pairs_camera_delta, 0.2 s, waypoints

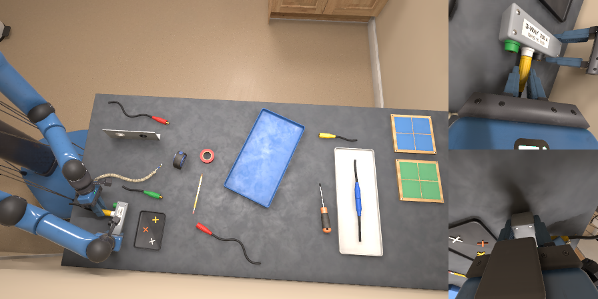R -437 343 1225, -13 6 99, -97 -21 -11, 44. L -495 247 1243, 20 77 60, -3 62 -79, 20. Base. Camera 1297, -1 -30 -95

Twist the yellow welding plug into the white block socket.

R: position x=+0 y=+0 z=+1 rotation rx=-0.1 ry=+0.0 rz=+0.2 grip=-10 | L: position x=+0 y=+1 z=-2 rotation rx=+4.5 ry=+1.2 rz=+0.6 grip=-20 | base forward=+0 left=+0 turn_left=+0.0
